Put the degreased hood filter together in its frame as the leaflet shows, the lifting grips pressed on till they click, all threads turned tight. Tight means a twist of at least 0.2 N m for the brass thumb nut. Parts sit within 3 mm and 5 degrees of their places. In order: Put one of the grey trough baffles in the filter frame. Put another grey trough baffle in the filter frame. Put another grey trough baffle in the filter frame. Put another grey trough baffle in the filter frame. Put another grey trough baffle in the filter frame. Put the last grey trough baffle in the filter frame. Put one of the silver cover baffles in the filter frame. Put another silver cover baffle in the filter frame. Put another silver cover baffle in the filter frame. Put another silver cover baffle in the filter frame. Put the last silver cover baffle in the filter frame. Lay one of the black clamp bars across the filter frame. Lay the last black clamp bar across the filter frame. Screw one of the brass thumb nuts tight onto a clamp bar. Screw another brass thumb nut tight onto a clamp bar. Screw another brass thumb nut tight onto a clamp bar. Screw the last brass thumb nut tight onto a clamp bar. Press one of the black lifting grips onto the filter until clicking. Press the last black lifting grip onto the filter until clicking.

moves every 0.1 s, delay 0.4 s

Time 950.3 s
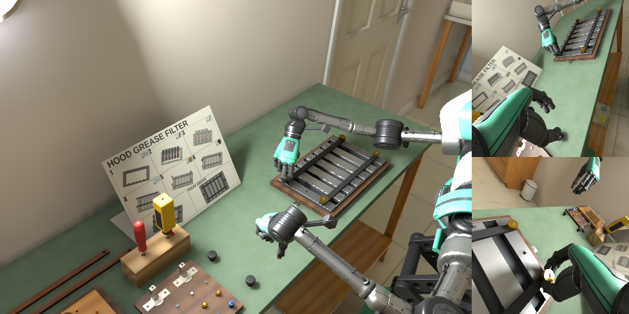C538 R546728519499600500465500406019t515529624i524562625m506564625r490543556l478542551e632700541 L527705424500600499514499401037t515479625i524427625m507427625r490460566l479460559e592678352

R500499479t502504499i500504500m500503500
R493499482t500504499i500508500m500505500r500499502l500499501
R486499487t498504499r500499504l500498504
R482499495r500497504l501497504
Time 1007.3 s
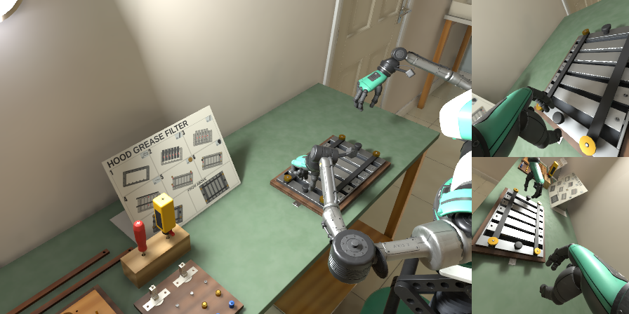C538 R628704596500600501407501464037t515521624i523573625m506573625r490540566l479539560e722678573 L561722505502600499526499403042t515482625i523425625m507425625r490459566l478460558e565684398

L508472459500500500500
L507478466
L505485476499500500500
L503491486
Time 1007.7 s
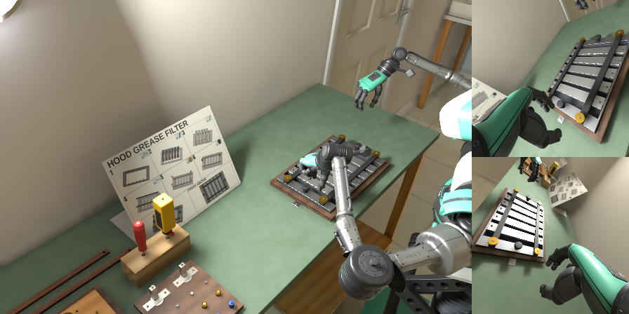C538 R628704596500600501407501464037t515521624i523573625m506573625r490540566l479539560e722678573 L564708489500600501526501403042t515482625i523425625m507425625r490459566l479461559e568679384

hold
L500499499
L500500500
hold
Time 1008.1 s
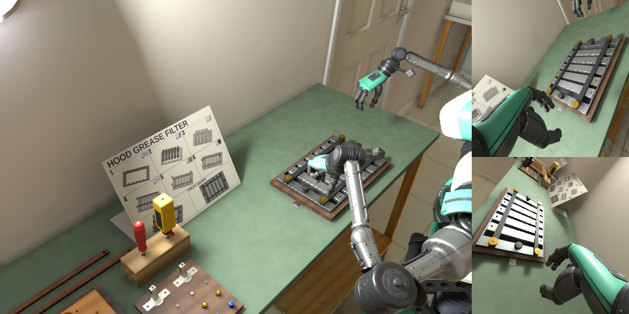C538 R628704596500600501407501464037t515521624i523573625m506573625r490540566l479539560e722678573 L567700477499600501526501403042t515482625i523425625m507425625r490459566l478461560e575677372

hold
hold
hold
hold
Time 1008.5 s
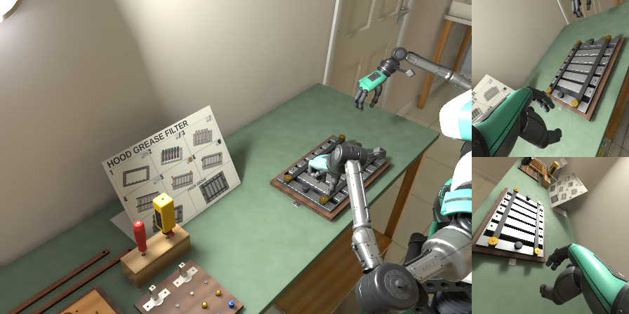C538 R628704596500600501407501464037t515521624i523573625m506573625r490540566l479539560e722678573 L567700476500600500526500403042t515482625i523425625m507425625r490459566l478461560e575677371

hold
hold
hold
hold
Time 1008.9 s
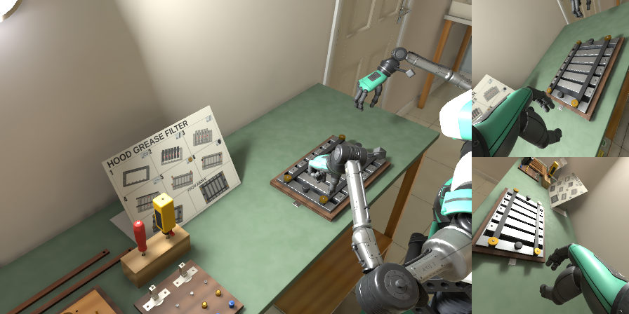C538 R628704596500600501407501464037t515521624i523573625m506573625r490540566l479539560e722678573 L567700476500600500526500403042t515482625i523425625m507425625r490459566l478461560e575677371

hold
hold
hold
hold
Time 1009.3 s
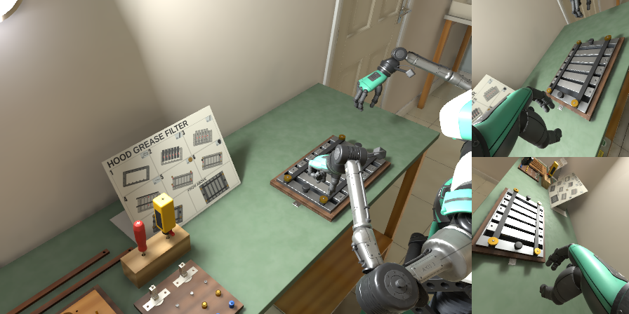C538 R628704596500600501407501464037t515521624i523573625m506573625r490540566l479539560e722678573 L567700476500600500526500403042t515482625i523425625m507425625r490459566l478461560e575677371

done
